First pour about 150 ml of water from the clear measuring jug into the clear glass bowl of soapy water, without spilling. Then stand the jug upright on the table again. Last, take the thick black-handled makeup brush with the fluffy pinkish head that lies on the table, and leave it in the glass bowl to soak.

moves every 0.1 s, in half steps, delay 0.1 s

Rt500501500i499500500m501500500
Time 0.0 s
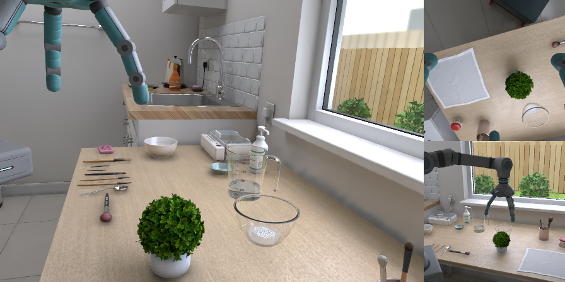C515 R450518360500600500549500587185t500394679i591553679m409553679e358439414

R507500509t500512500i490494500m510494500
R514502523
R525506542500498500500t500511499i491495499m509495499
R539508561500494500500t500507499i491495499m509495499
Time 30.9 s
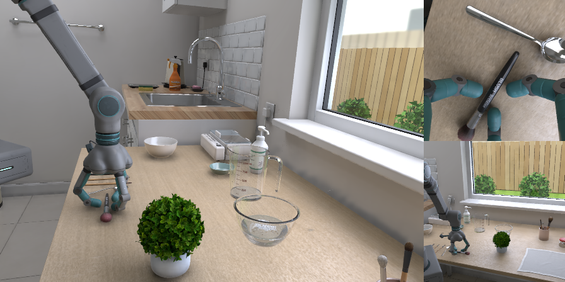C515 R437608452500600500597500526040t500470661i526515661m474515661e372453441

hold
R500504500
R500506500
hold
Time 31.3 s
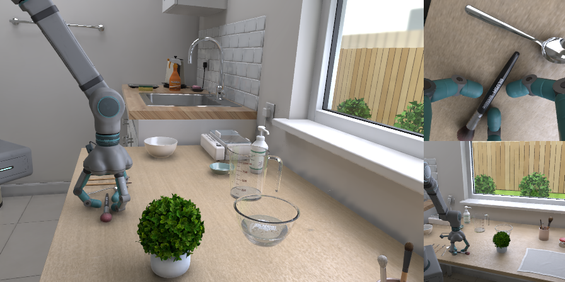C515 R437608452500600500597500526040t500470660i526514661m474514660e372453442

hold
Rt500505500i496498500m504498500
R500502500
hold
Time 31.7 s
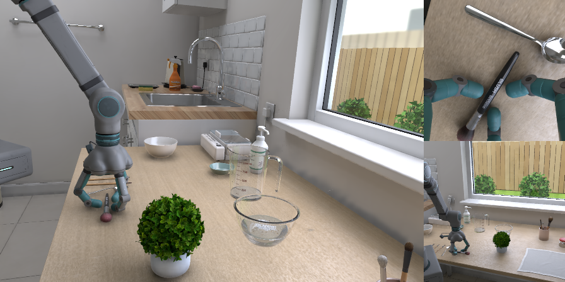C515 R437608452500600500597500526034t500474660i524513660m476513660e372453442

Rt500504501i496498501m504498501
Ri496498501m504498501
Rt500503501
Rt500504500i495498500m504498500
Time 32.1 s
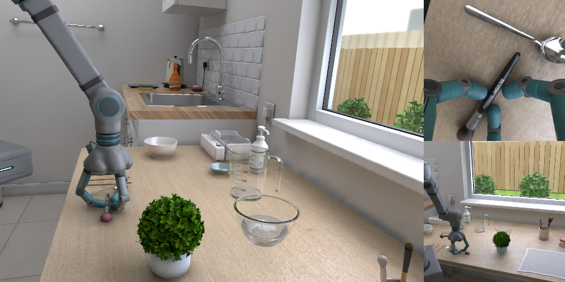C515 R437608452500600500597500526026t500478661i520511661m480511661e372453442

Rt500504500i495498500m504498500
Rt500504500i496498500m504498500
Rt500499500i500499500m501500500
Rt500502498i498498498m502498498
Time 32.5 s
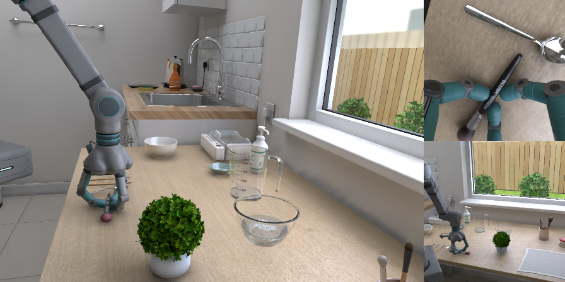C515 R437608452500600500597500526018t500481661i516510661m484510661e372453442

Rt500504497i495496496m505497496
Rt500506496i493495494m507496494
Rm506496496
Rt500506497i495496497
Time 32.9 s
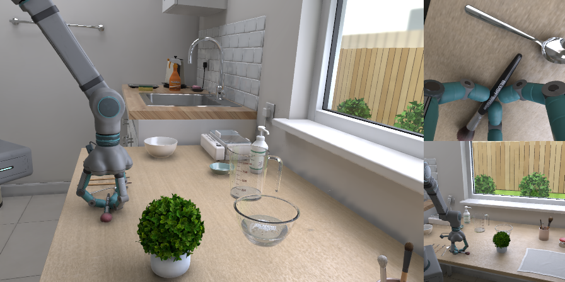C515 R437608452500600500597500526013t500482660i513509659m488509658e372453442

Ri497496498m501496499
Ri497495498
hold
R500498500
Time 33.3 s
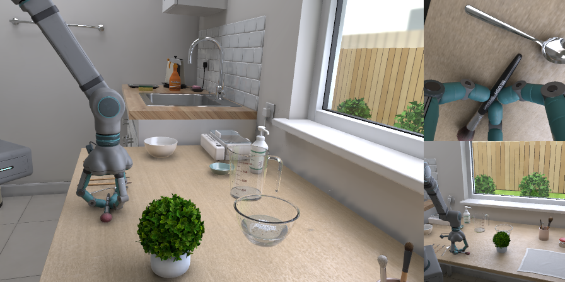C515 R437608452500600500597500526012t500482660i512509659m488508658e372453442

R504490498
R510478497
R518462497
R526446494t500507496i499494497m501495499
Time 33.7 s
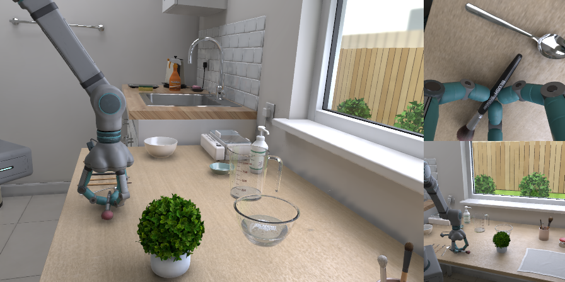C515 R438605452500600500597500526012t500482660i512509659m488508658e371452441

R539428491
R553420488500504502500
R567420483504510504500
R575428480508516503500
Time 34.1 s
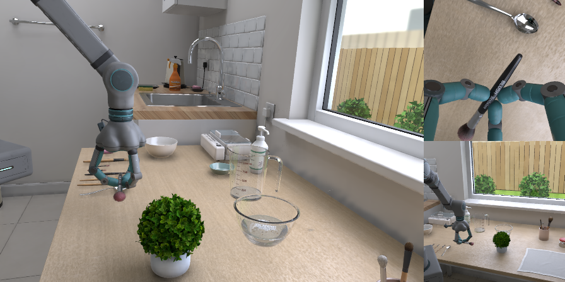C515 R448589449500600501597500524012t500482660i512508659m488508659e368448437

R581442479514522505500
R583456479518528505500t500506495m500495498
R582470477518530505500
R580478477520530504500
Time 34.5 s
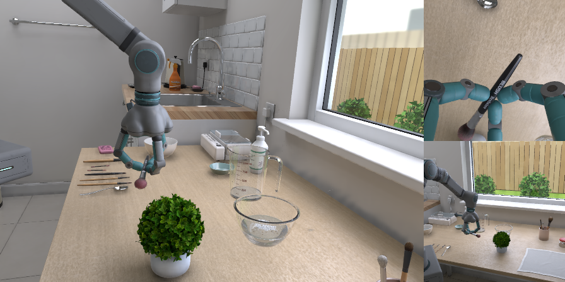C515 R466577445498599513600501506012t500482660i512508659m488508659e375450434

R580484477520532502500
R580486477520532498500
R578490478520530498500t500507495i500494498m499495499
R581490479522530496500
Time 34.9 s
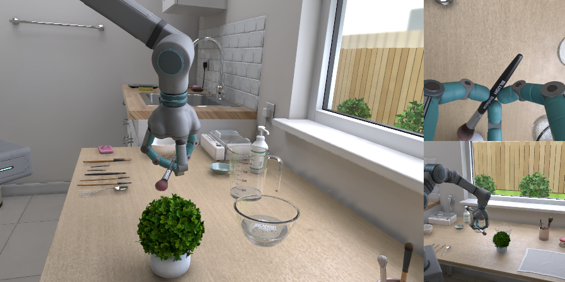C515 R484574440502596528598504482012t500481660i512508659m488508659e387456429

R581490479522530494500
R580488477520532494500
R578490478520532494500
R579490480519530492500
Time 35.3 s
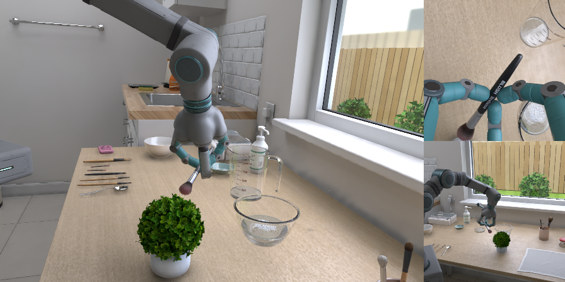C515 R502571435512590541592506460012t500481660i512508659m488507659e396464423

R581488479519530488500
R582490477517532489500
R590490477515528489500
R596488476513524491500
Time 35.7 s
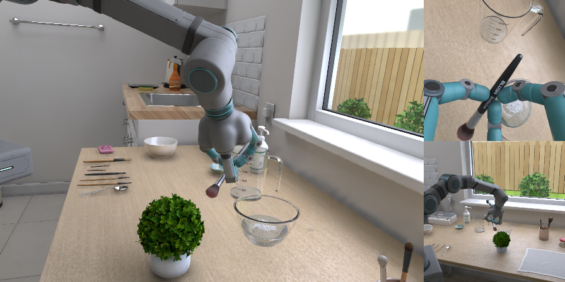C515 R521569431528583548581507441012t500481660i512508659m488507659e403471418

R593492478509516493500
R583496479505510494500
R559506485
R536510493
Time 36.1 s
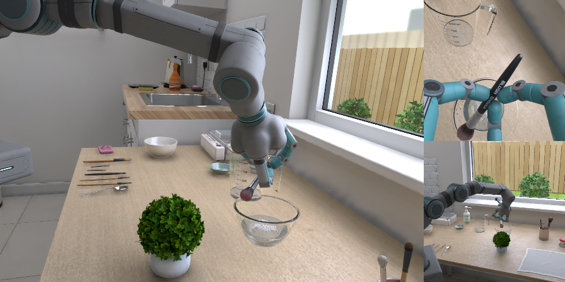C515 R540567425537578550574508433012t500481660i512508659m488507659e412486415

R518508499
hold
hold
hold
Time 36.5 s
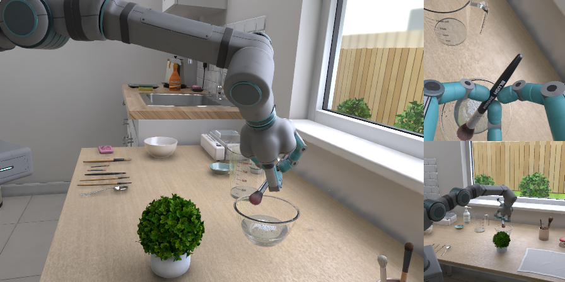C515 R543569425537578550574507433012t500481660i512508659m488507659e416493414

R504516502
R508532505
R509548507
R510548505
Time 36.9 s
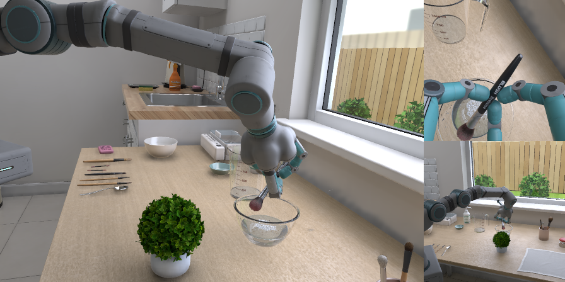C515 R545575426537578550574507433012t500481660i512508659m488507659e417497415

R506552502
R504546502
R500536500
R500528500
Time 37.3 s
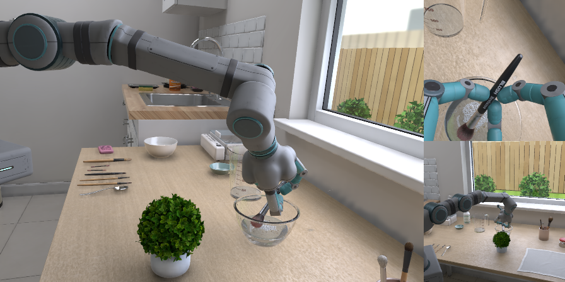C515 R546584426537578550574507433012t500481660i512508659m488507659e419503415

R500520498
R500516500
R500506500
hold
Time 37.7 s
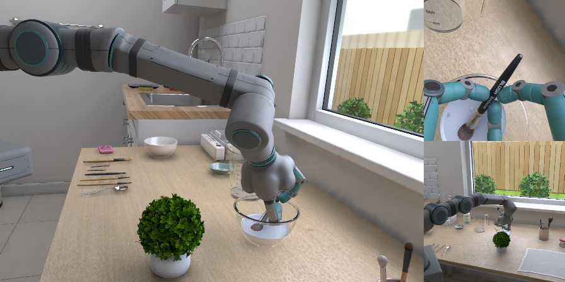C515 R546589426538578550574507433012t500481660i512508659m488507659e419506415

hold
Rt500506496i500496499m499497500
Rt500502499i500499500m500499500
Rt500499500i501500500m499500500
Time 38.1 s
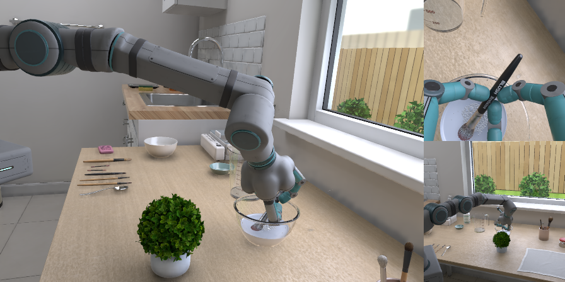C515 R545589426538578550574507433012t500481660i512508659m488508659e419505415

Rt500497500i503501500m497501500
Rt500496500i504502500m496502500
Rt500497499m496502500
Rt500499500i504502501m496502501
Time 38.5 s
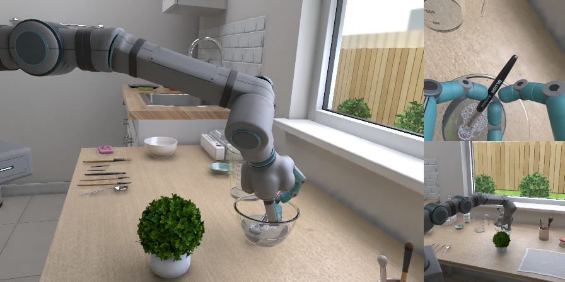C515 R545589426538578550574507433019t500478660i515510659m485509659e419505415

Ri504502501m496502501
R500496500
R498482494m498501501
R493462489t500494501i506503501m494503501
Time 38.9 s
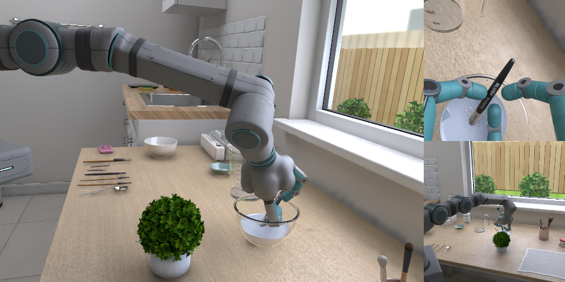C515 R545588426538578550574507433025t500477660i519512660m481511660e419505415

R489438485t500488504i516508511m484509511
R487424485t500481515i519510517m482511517
R491412487t500484515
R493410493t500490511m493504507
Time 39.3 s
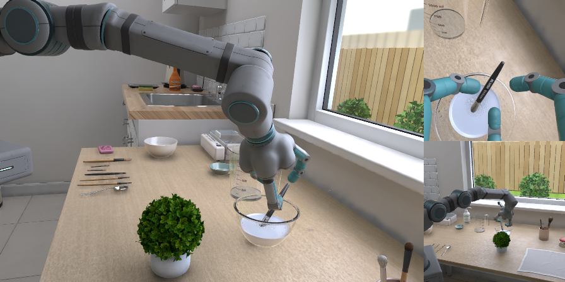C515 R543574423538578550574507433060t500462670i535520674m465521674e417496413

R498410496
R498418498
R500436500t500499500
R500456500
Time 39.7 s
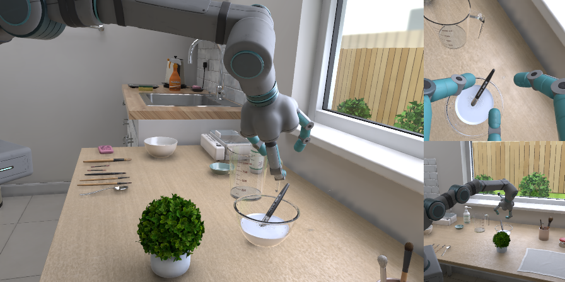C515 R543555422538578550574507433070t500456677i539523677m461522677e414488413

R500478500
R500492500
hold
hold
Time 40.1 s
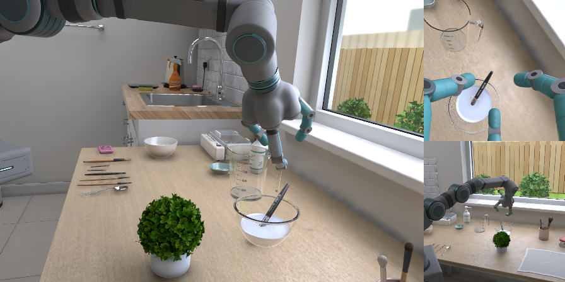C515 R543551422538578550574507433070t500456677i539522677m461522677e414487414

hold
hold
hold
hold
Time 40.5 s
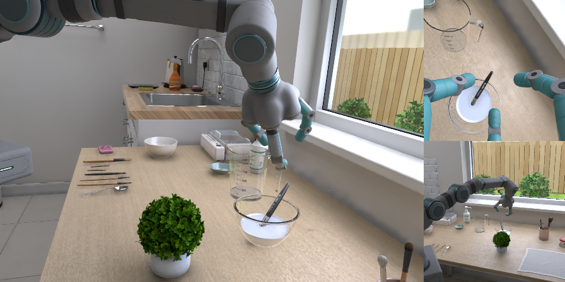C515 R543551422538578550574507433070t500456677i539522677m461522677e414487414

hold
hold
hold
hold
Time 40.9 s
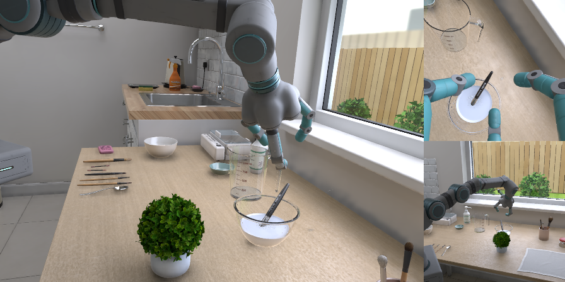C515 R543551422538578550574507433070t500456677i539522677m461522677e414487414

hold
hold
hold
hold
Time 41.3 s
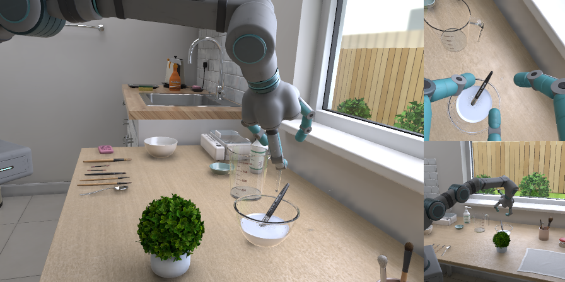C515 R543551422538578550574507433070t500456677i539522677m461522677e414487414

done
